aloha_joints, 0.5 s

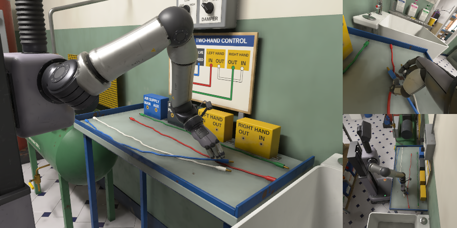R joints 137 40 5 119 74 72 16, 415 -378 27, 41 -26 -87, -53 -85 0, 10, tips 14 22 90, 15 54 91, 6 36 62, -9 33 55. Torso joints 699. Base. Camera -270 -772 386, 73 63 -27, 66 -75 1
[2.400, 0.703, 0.088, 2.081, 1.289, 1.253, 0.281, 0.13, 0.014, 0.022, 0.090, 0.015, 0.054, 0.091, 0.006, 0.036, 0.062, -0.009, 0.033, 0.055, 0.699, 0.000, 0.000, 0.000]

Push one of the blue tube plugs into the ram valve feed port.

[2.310, 0.684, 0.165, 1.952, 1.469, 1.320, 0.328, 0.11, 0.014, 0.024, 0.090, 0.015, 0.055, 0.091, 0.006, 0.036, 0.063, -0.009, 0.034, 0.055, 0.699, 0.000, 0.000, 0.000]
